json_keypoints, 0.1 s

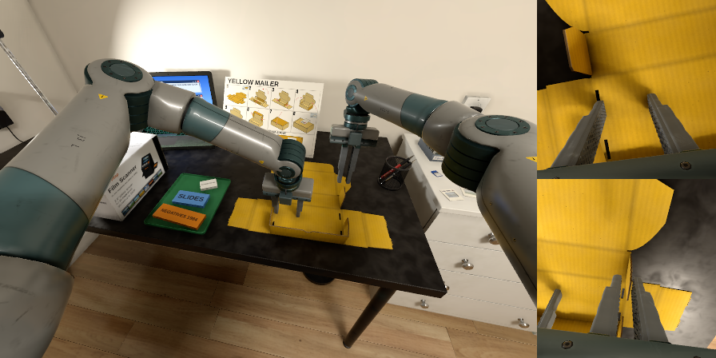R 733 -102 90, -27 0 -96, 2 -100 0, 15. L 625 61 17, 28 0 -96, -1 -100 0, 58. Base. Head 12 40. Camera 137 18 558, 75 16 -64, 21 -98 0
{"right": {"points": [764.9, -101.9, 205.6, 732.7, -84.7, 90.0, 733.5, -119.8, 89.9]}, "left": {"points": [592.3, 61.0, 132.7, 625.2, 22.0, 17.4, 625.6, 99.8, 17.4]}, "base": [0.0, 0.0, 0.000], "head": [0.210, 0.697]}

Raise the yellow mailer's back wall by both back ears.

{"right": {"points": [761.8, -105.6, 168.3, 726.0, -80.5, 53.6, 727.2, -132.4, 53.6]}, "left": {"points": [592.3, 62.6, 119.1, 623.4, 23.7, 3.1, 624.4, 101.8, 3.5]}, "head": [0.208, 0.697]}
